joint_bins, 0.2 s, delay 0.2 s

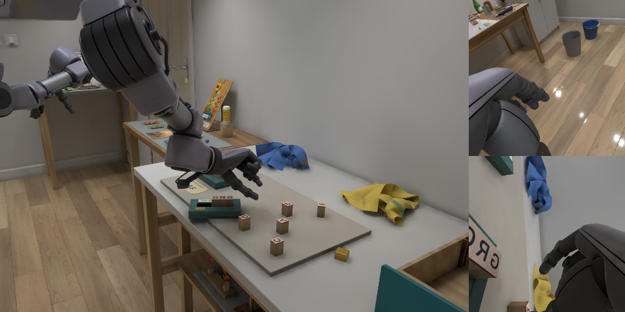R joints -50 39 115 121 43 -122, 229 -486 85, 28 -69 -67, 96 17 23, 29, tips 15 16 124, 23 77 126, 5 43 74, -11 40 66, -27 38 60. L joints -12 -10 115 -48 -99 111, 319 349 175, 29 9 -95, 44 -90 5, 96, tips 15 12 123, 26 -105 124, 5 -106 125, -16 -106 122, -40 -102 103. Torso joints 660. Base. Camera -553 -830 458, 84 44 -32, 46 -89 0

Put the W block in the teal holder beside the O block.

143 141 108 148 128 131 78 128 128 128 128 128 128 128 128 128 128 128 128 128 128 128 128 128 128 128 128 128 255 128 128 128 128 128 128 128 128 128 128 128 128 128 128 128 128 128 128 128
